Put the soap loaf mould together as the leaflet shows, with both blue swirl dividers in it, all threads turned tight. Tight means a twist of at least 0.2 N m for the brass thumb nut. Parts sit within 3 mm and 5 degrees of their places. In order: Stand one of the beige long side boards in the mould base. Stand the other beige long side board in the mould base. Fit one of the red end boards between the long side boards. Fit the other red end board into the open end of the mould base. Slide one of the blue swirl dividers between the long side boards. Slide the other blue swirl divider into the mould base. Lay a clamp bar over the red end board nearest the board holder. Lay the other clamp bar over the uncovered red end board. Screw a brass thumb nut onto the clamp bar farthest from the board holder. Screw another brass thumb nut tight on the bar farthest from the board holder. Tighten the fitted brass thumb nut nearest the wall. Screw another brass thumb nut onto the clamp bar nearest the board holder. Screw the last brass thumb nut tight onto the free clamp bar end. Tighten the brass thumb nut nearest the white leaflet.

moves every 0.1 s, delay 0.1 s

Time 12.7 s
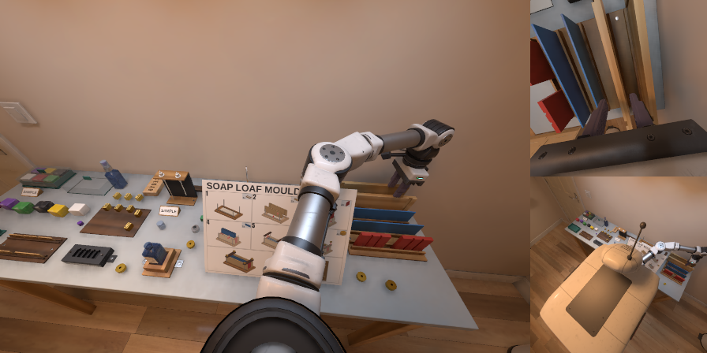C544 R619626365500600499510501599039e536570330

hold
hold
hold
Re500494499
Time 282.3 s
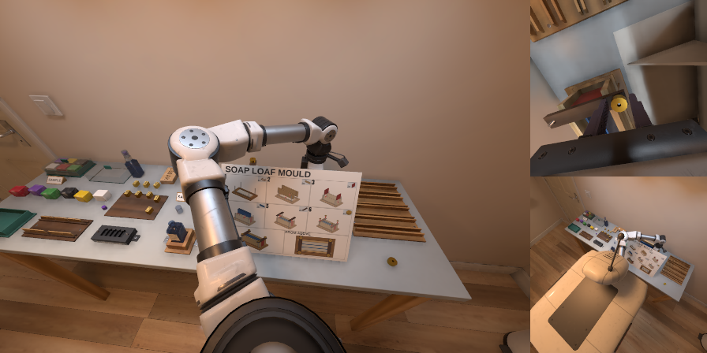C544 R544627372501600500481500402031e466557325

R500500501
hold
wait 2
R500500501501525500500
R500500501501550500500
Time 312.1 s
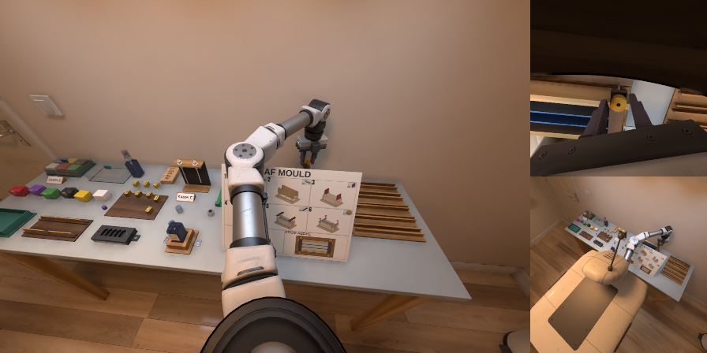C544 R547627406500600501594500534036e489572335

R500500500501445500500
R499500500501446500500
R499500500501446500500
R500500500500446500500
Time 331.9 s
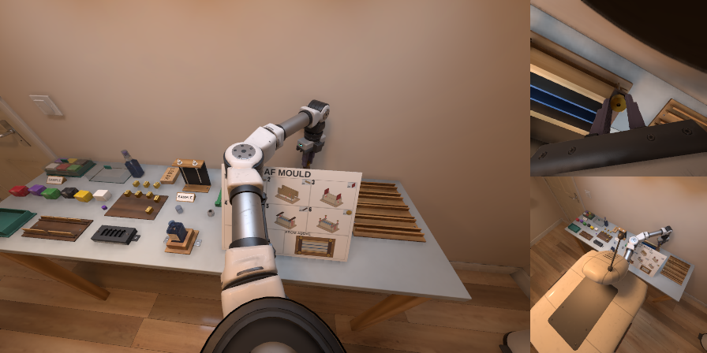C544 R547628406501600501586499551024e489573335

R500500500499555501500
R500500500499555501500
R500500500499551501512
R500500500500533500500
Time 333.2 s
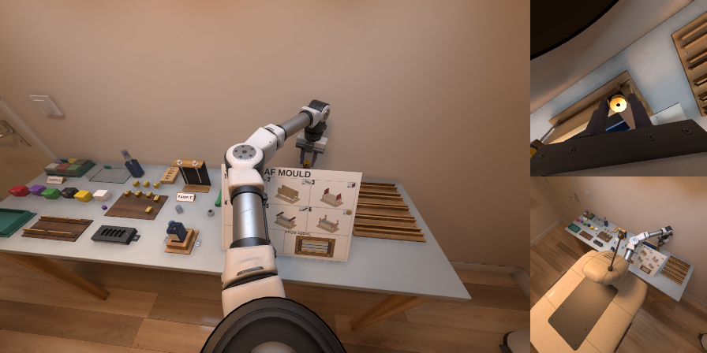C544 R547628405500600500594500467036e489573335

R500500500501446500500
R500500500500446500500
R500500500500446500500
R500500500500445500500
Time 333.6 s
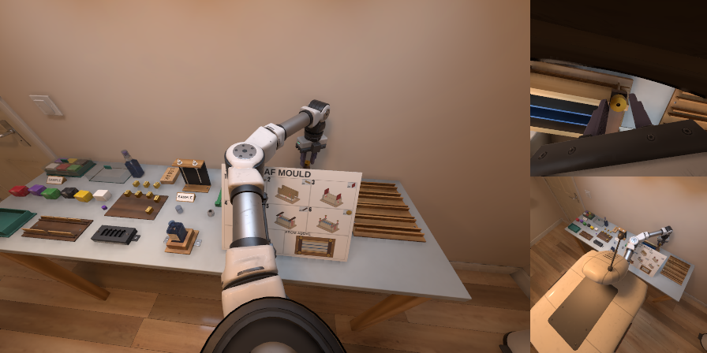C544 R547628405500600500591500542036e489572335

R500500500501445500500
R500500500501445500500
R500500500500446500500
R500500500500446500500
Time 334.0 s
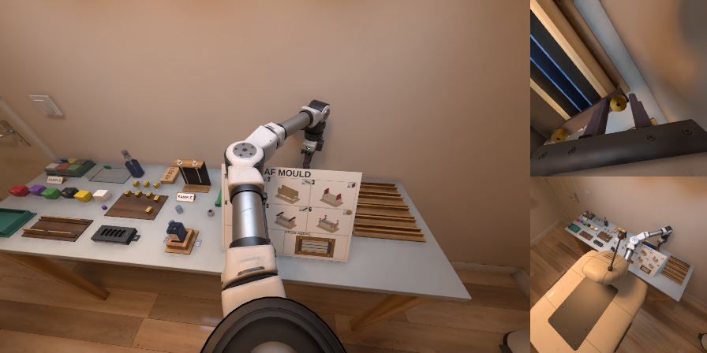C544 R547628405500600501543499590036e489572335

R500500500501449500464
R500500500501467500500
hold
R500500500500498500500
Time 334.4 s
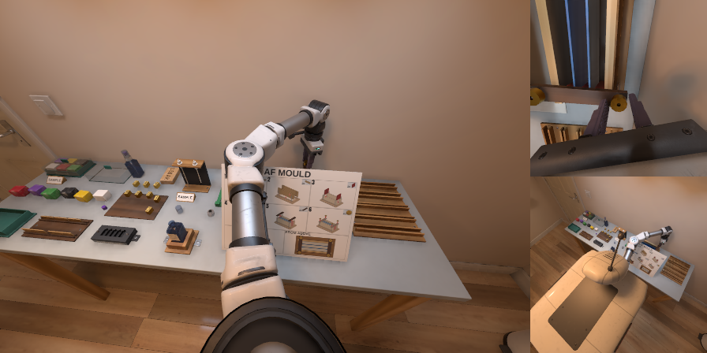C544 R547628405500600501476499597036e489571335

hold
hold
R500500500500504500500
R500500500500522500500
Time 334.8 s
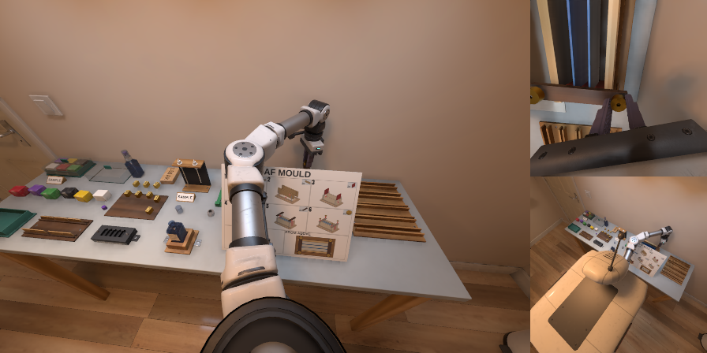C544 R547628405500600501476499597024e489571335

R500500500499542500500
R500500500499552500500
R500500500499554500500
R500500500499555500500
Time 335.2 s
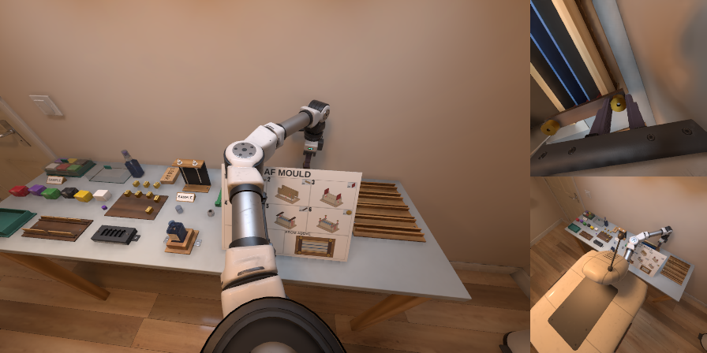C544 R547628406500600501534499594024e489571335

R500500500499555500500
R500500500499554501500
R500500500499554501500
R500500500499554501500
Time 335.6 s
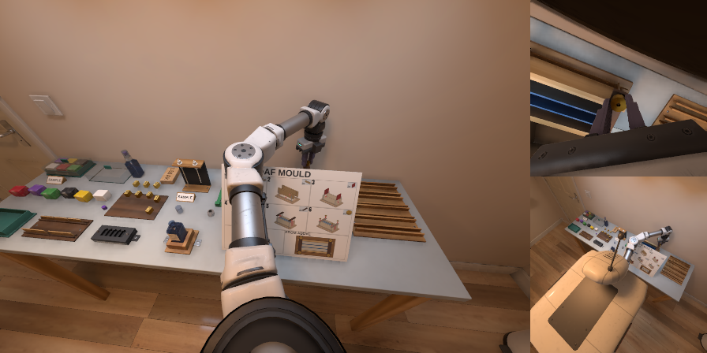C544 R547628405501600501591499542024e489572335

R500500500499555501500
R500500500499555501500
R500500500499551501512
R500500500499533501500
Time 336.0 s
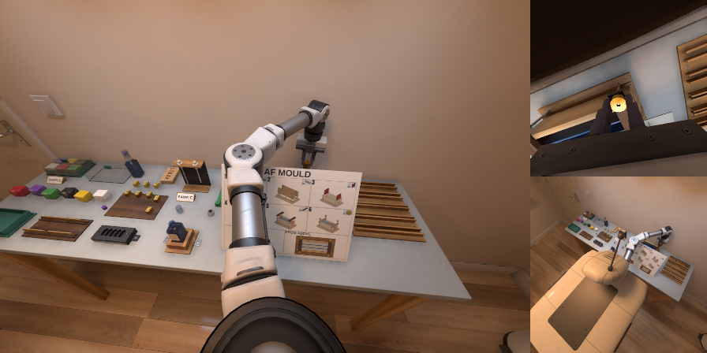C544 R547628405500600501597500475024e489573335

hold
hold
hold
R500500500500500500500
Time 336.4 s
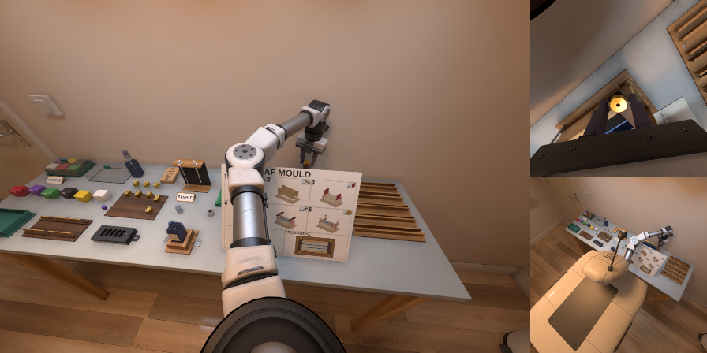C544 R547628405500600500586501448036e489573335

R500500500500496500500
R500500500500478500500
R500500500501458500500
R500500500501448500500
R500500500501446500500
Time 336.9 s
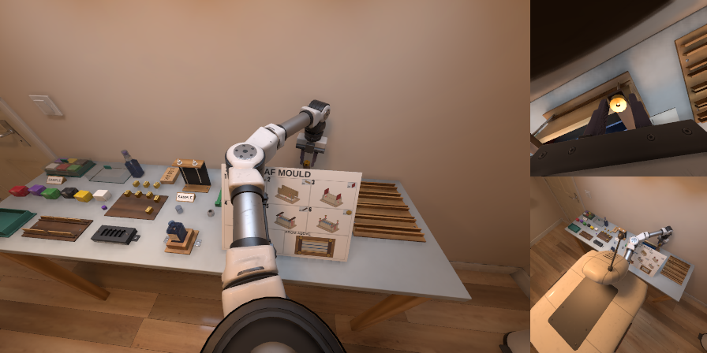C544 R547628405500600500597500476036e489573335

R500500500500446500500e500503500
R500500500500446500500
R500500500500445500500
R500500500501445500500
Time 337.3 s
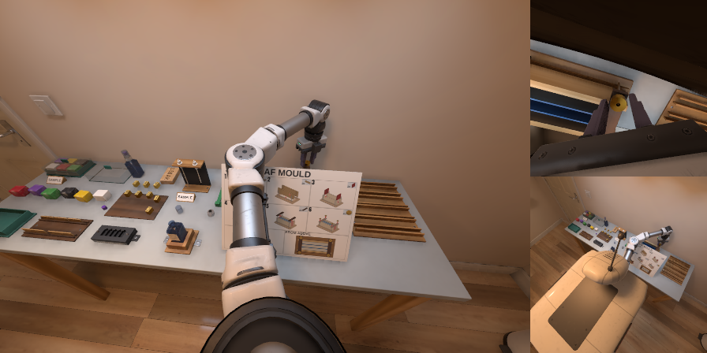C544 R547628405500600500586500551036e489573335

R500500500501446500500
R500500500501446500500
R500500500500445500500
R500500500500449500464
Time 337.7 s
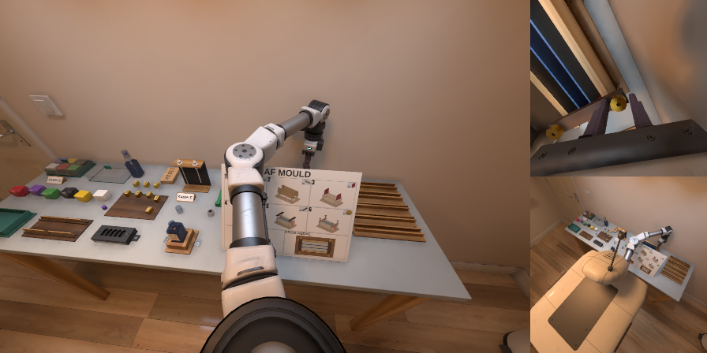C544 R547628405500600501525499597036e489572335

R500500500500467500500
hold
hold
hold
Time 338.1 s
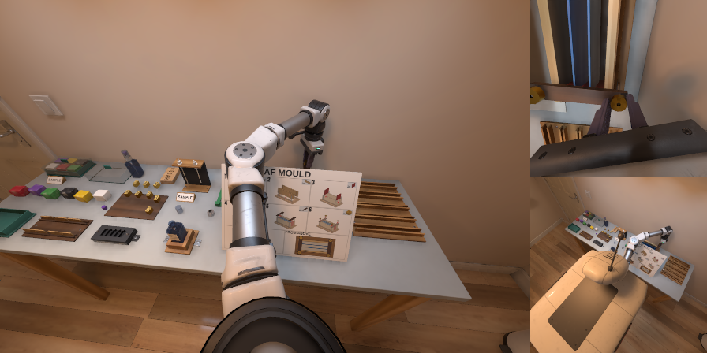C544 R547628406500600500476500597025e489572335

hold
R500500500500504500500
R500500500500522500500
R500500500500541500500
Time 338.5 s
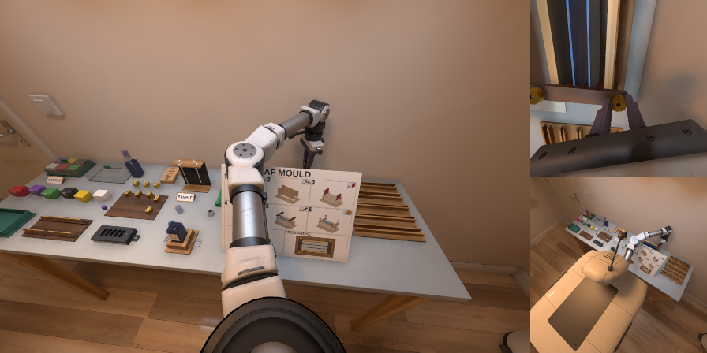C544 R547628406500600500478500598024e489572335

R500500500500552500500
R500500500499554500500
R500500500499555500500
R500500500499555500500
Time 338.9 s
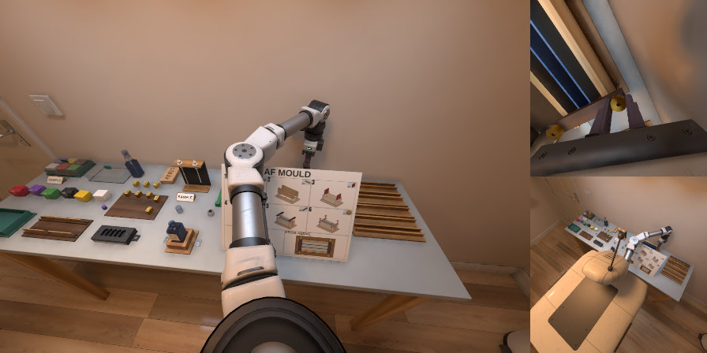C544 R547628405500600501534499594024e489572335

R500500500499554500500
R500500500499554500500
R500500500499555500500
R500500500499555501500
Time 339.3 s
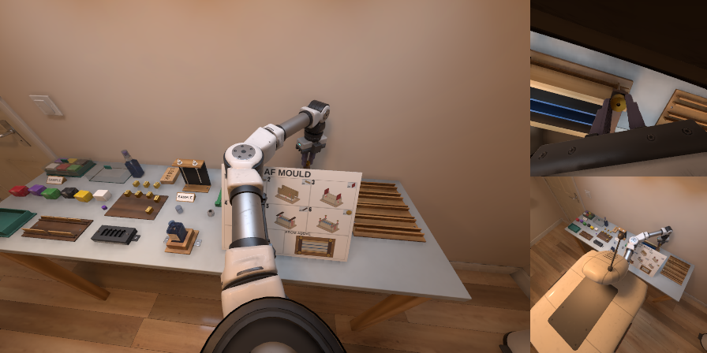C544 R547628405500600501594499534024e489573335

R500500500499555501500
R500500500499552500512
R501500500500535500500
hold
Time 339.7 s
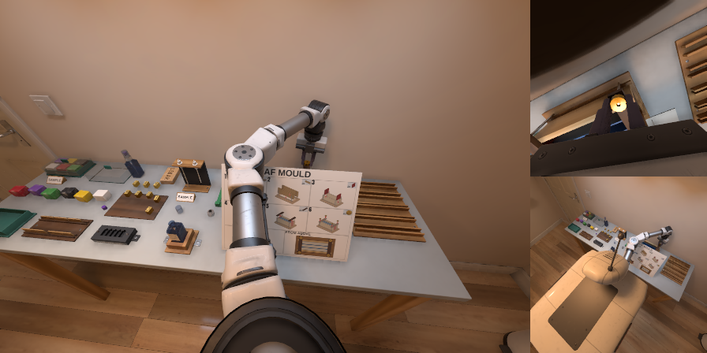C544 R547628405500600500592500460026e489573335

hold
R500500500
hold
hold
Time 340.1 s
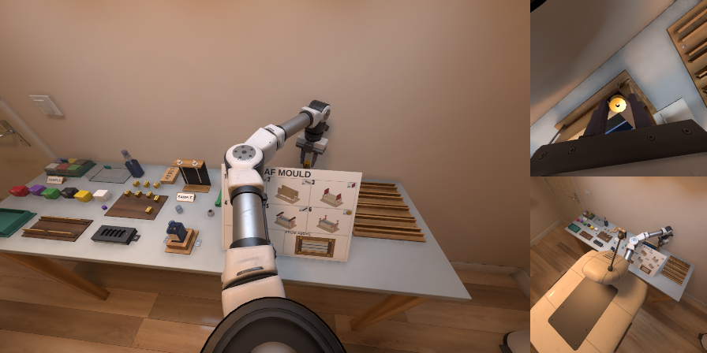C544 R547628405500600501586500449036e489573335

hold
hold
R500500500500479500500
R500500500500457500500
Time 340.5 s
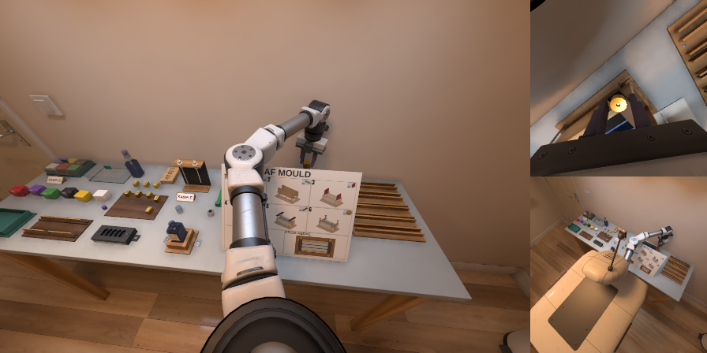C544 R547628405500600501587501451036e489573335

R501500500500446500500
R501500500501445500500
R500500500501446500500
R499500500500446500500
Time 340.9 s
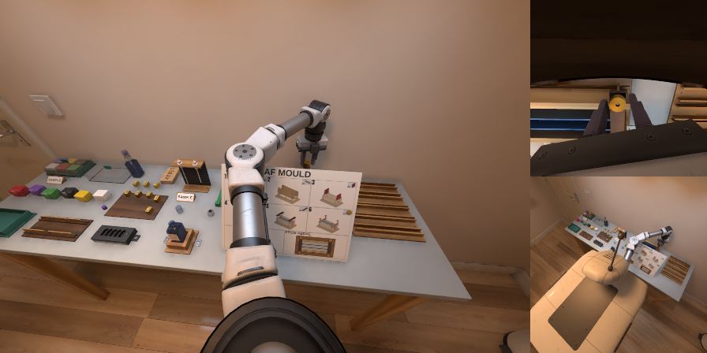C544 R547628405500600501597500525036e489573335

R500500500500445500500
R500500500501445500500
R500500500501446500500
R500500500501446500500
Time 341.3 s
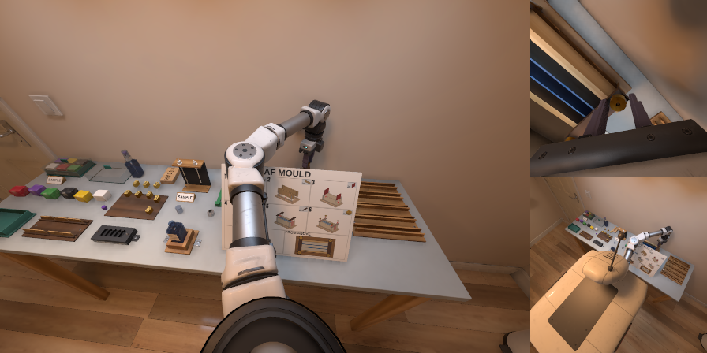C544 R547628405500600501551499586036e489572335

R501500500500446500500
R500500500500449500464
R500500500501467500500
R500500500501487500500
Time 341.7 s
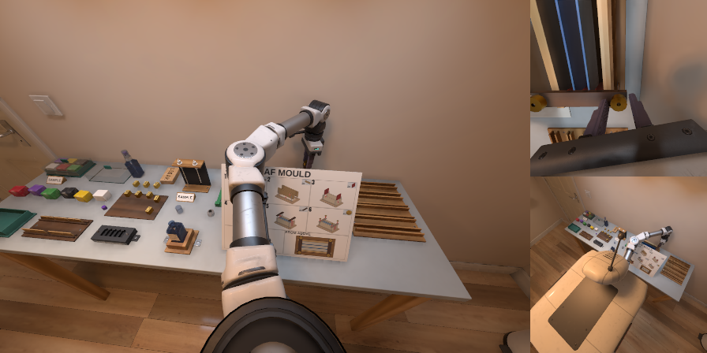C544 R547628405500600500480500598036e489571335

hold
hold
R500500500
R500500500500503500500
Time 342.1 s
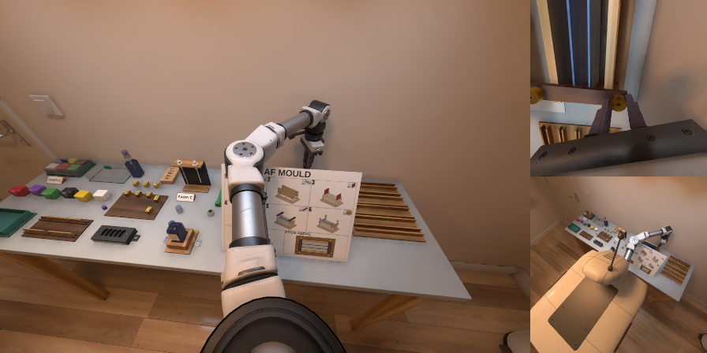C544 R547628405500600501476499597026e489571335

R500500500499518500500
R500500500499535500500
R500500500500544500500
R500500500500542500500
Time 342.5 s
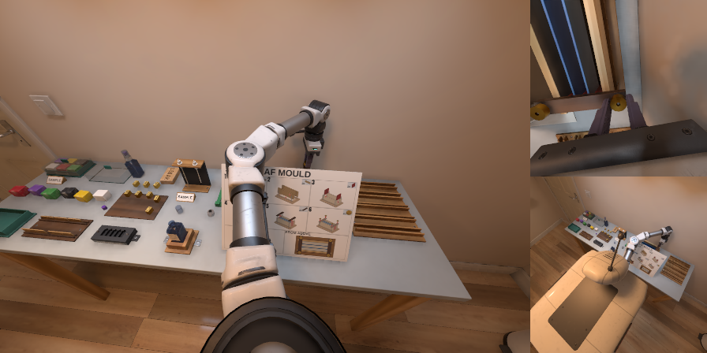C544 R547628405500600501499499600027e489571335

R500500500500527500500
hold
R500500500500504500500
hold
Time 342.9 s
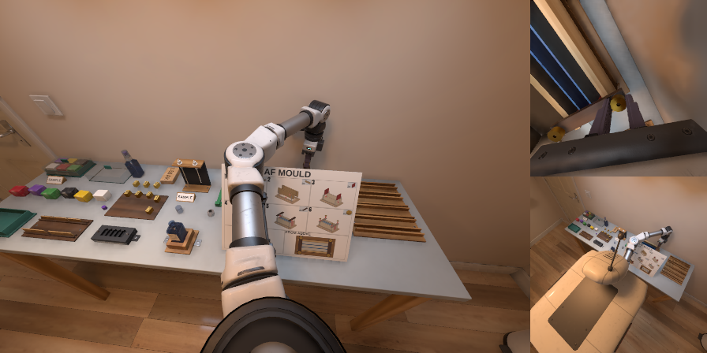C544 R547628405500600501537499593025e489572335

hold
R500500500500502500511
hold
hold
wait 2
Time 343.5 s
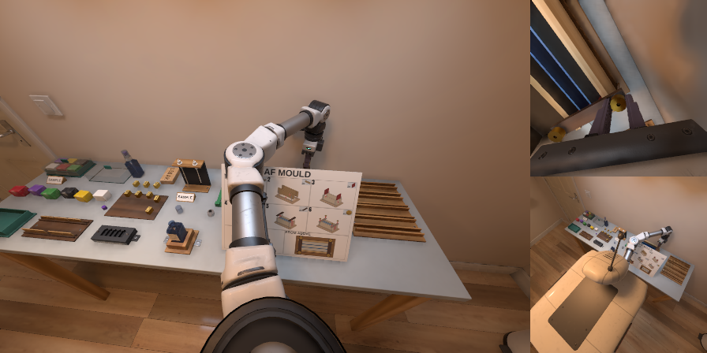C544 R547628405500600501538499592026e489572335

hold
hold
hold
R500488500500495500506
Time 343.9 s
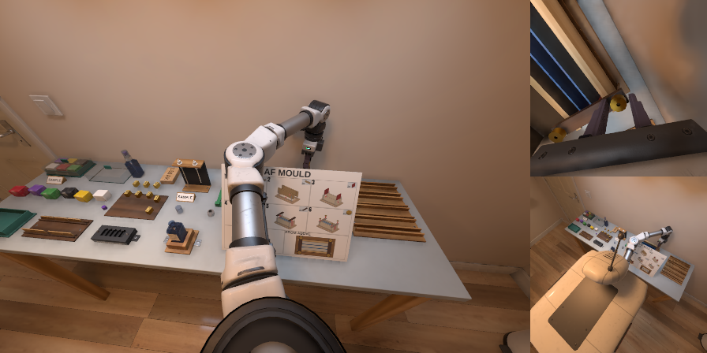C544 R547628405500600501539499592036e489572335

R500476499500490500500
R500473495500483500500
R499479489500477500500
R498483481500469499500e481491495
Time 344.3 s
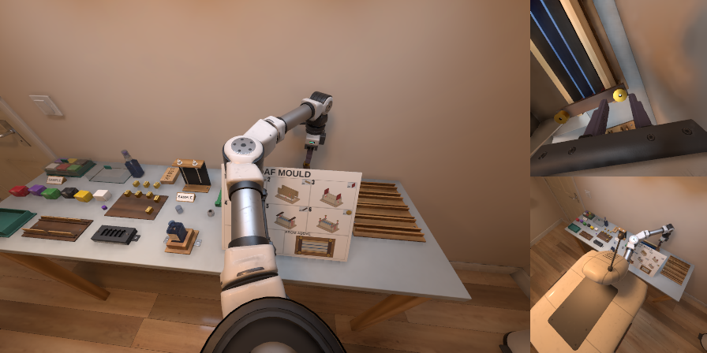C544 R547619404500600501522499598042e489568335

R497485473500463499500e475492494
R497488469500457500500
R497492467500454500500
R497498466500453500500
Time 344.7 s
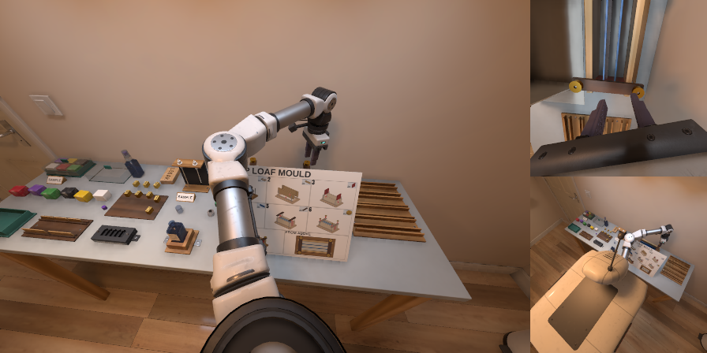C544 R546614393500600501467499595042e480564332

R497501466499454499500
R497505466499455499500
R497507468499458500500
R498510475500466500500
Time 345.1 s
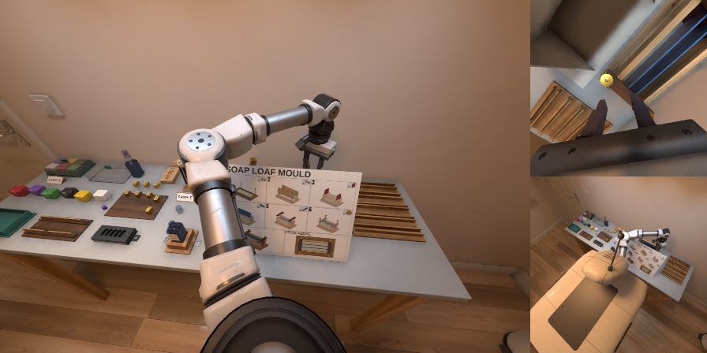C544 R544615378501600501417500555042e470560328

R499512483500474500500
R499516491499479500500
R499518496499482500500
R500513499500489500500
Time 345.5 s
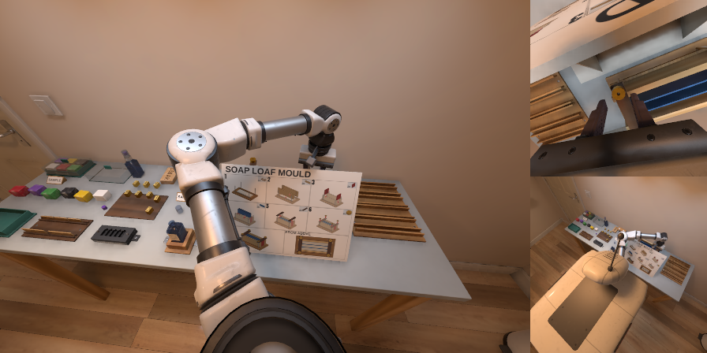C544 R544619372501600501403500524042e466559326

hold
hold
R500500500
R500501500
R500506500
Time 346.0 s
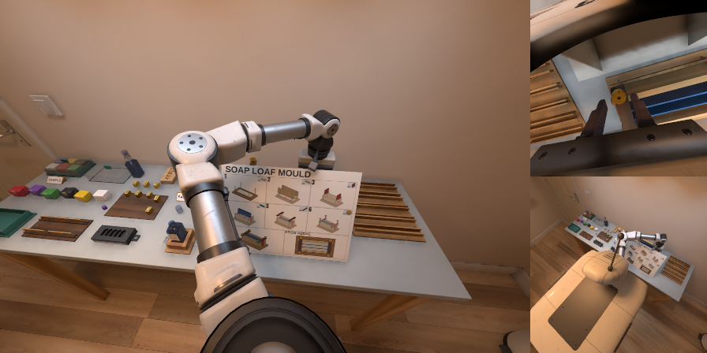C544 R544623372501600501401501515042e465560326

R499511499
R499513499
R500511499
R500506500
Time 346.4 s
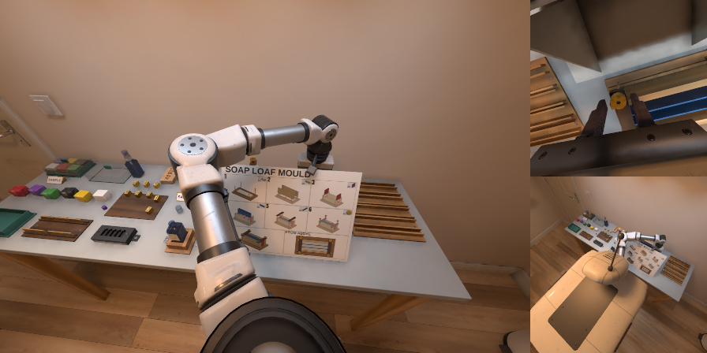C544 R544627371501600501401501515042e465562326

R500502500
hold
R500500500500500500460
R500500500500500500460
R500500500500500500460
hold
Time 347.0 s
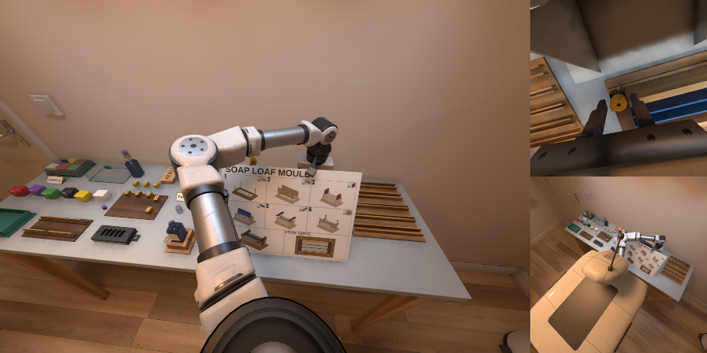C544 R544628371501600501401501515042e465562326

R500500500500500500464
hold
hold
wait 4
R500500500500510500500
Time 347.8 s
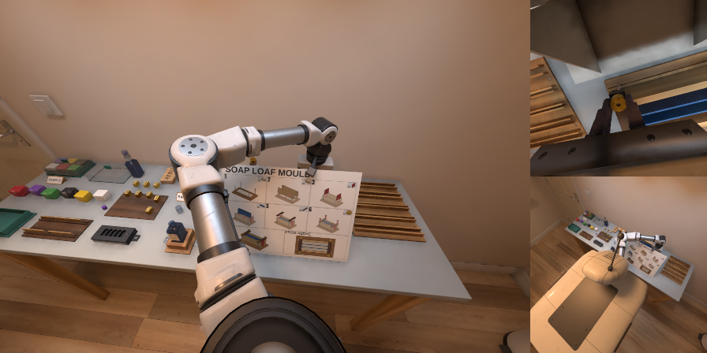C544 R544628371501600501401501515024e465562326

R500500500500519500500
R500500500500524500500
R500500500500523500500
R500500500500515500500
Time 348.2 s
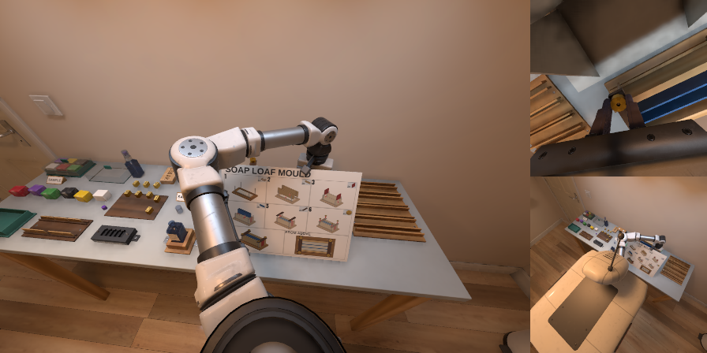C544 R544628371501600501408500539024e465563326

hold
R500500500499502500500
hold
hold
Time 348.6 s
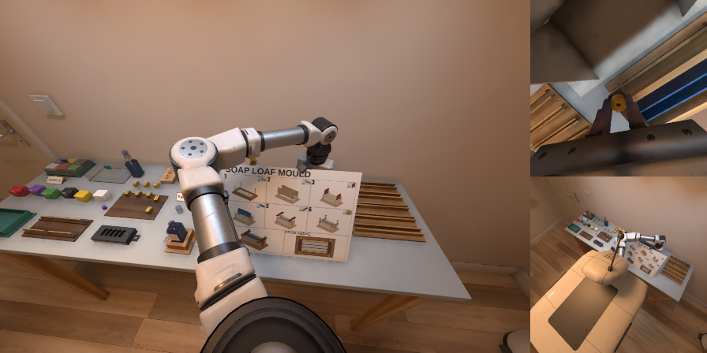C544 R544628371501600501412500547024e465564326

R500500500500517500500
R500500500500534500500
R500500500500542500500
R500500500500540500500
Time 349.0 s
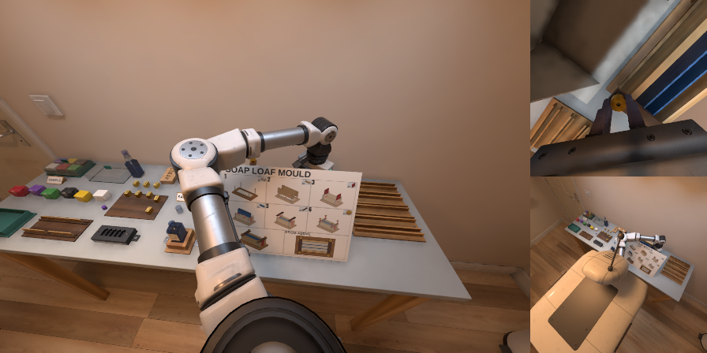C544 R544628371501600501430500572024e465565326

R500500500500527500500
hold
hold
hold
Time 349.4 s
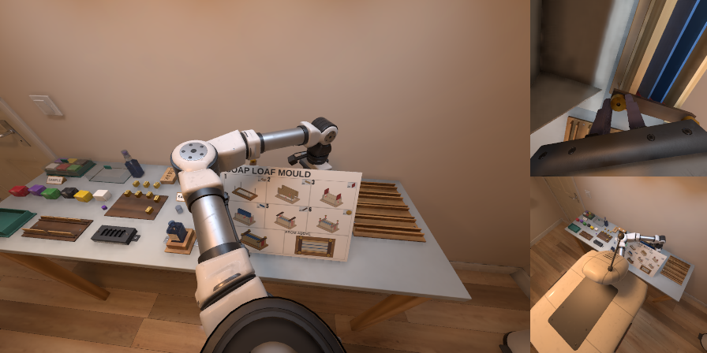C544 R544628371501600501455500589024e464566327

R500500500500518500500
R500500500499535500500
R500500500499542500500
R500500500500540500500
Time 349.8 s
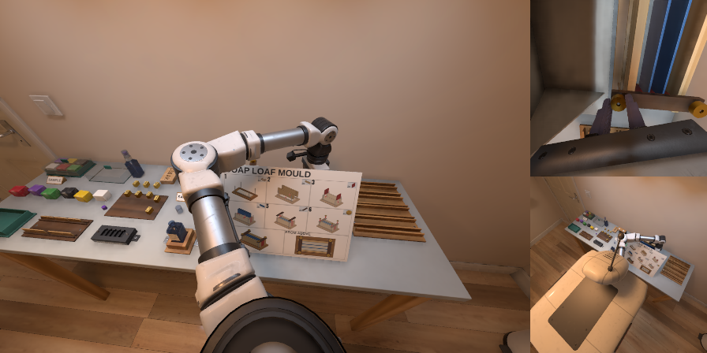C544 R544628371501600500484500599024e464567327

R500500501500527500500
hold
hold
hold
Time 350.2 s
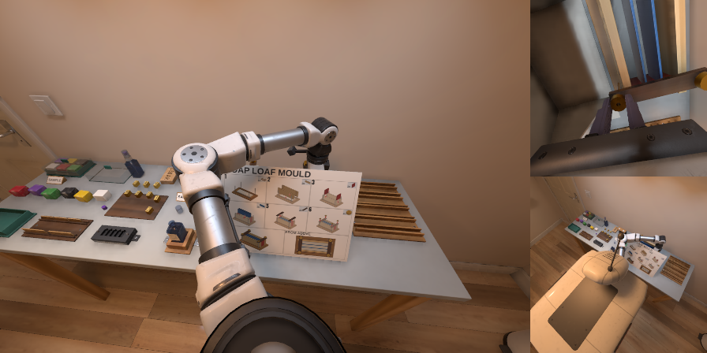C544 R544628371501600500514499599024e464568327

R500500501500501500512
hold
hold
hold
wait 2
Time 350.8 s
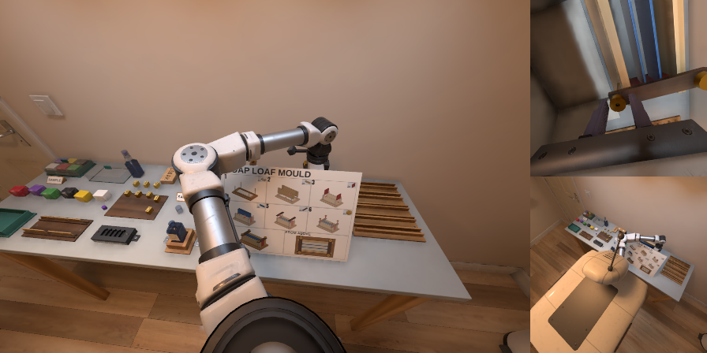C544 R544628372501600500515499599036e464568327

hold
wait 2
R500487500
R499473500500500500540
R498462505500500500540
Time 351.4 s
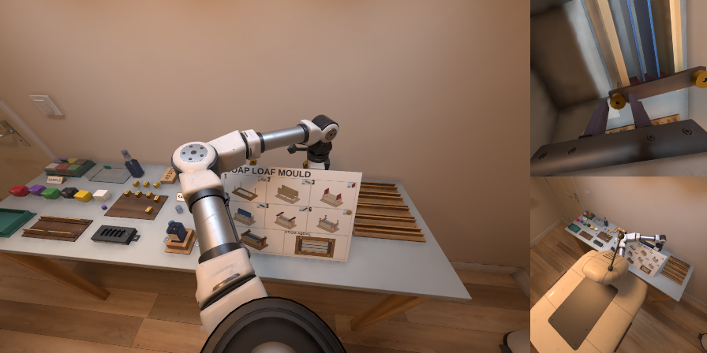C544 R544624371501600500515499599036e465567327

R497457510500500500540
R496449516500500500540
R494443520500500500533
R493440520
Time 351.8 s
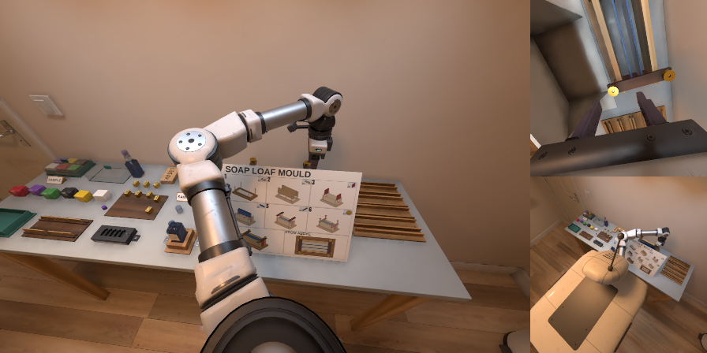C544 R542605376501600501515499599069e467559326

R494443519
R496455515500500500500
R497469510
R498484505
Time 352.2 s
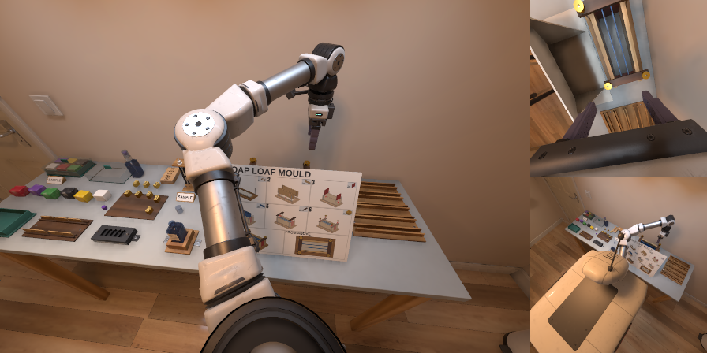C544 R540584383501600500515500599080e473549325

R499494502500500500500
hold
R500501500
hold
hold
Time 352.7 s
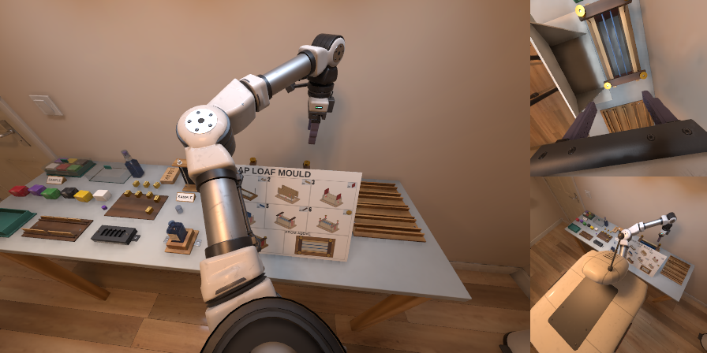C544 R540581384501600500515500599080e475547325

R500501500
hold
hold
hold
hold
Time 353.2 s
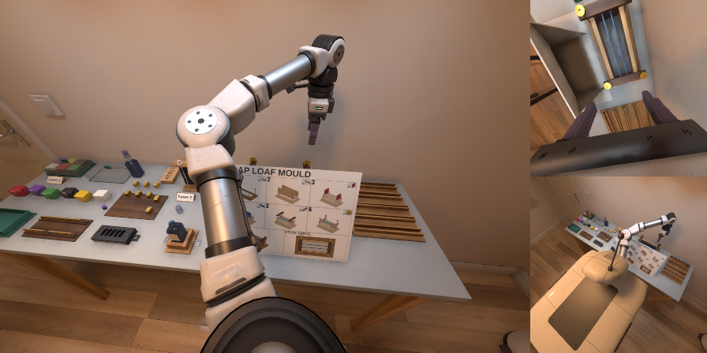C544 R540581384501600500515500599080e475547325

hold
hold
hold
hold
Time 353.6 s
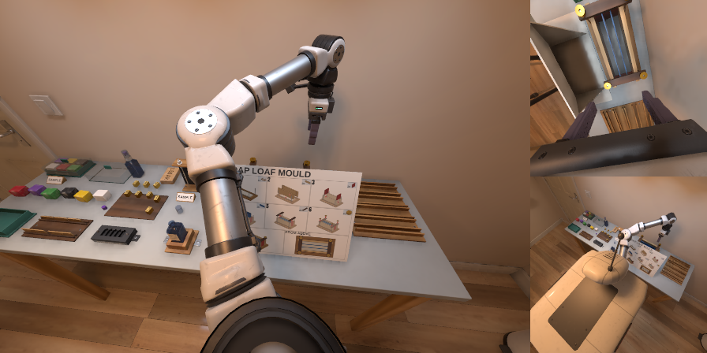C544 R540581384501600500515500599080e475547325

hold
hold
hold
hold
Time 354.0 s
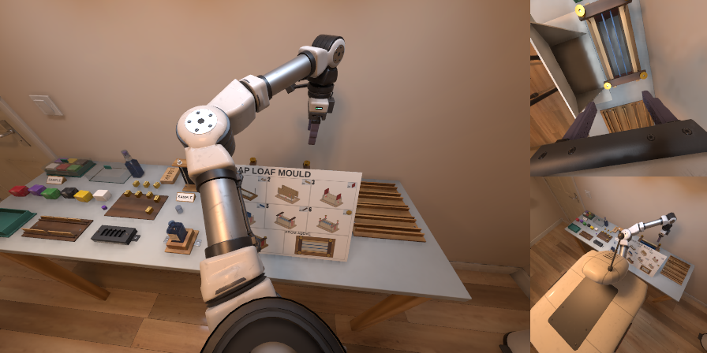C544 R540581384501600500515500599080e475547325

done
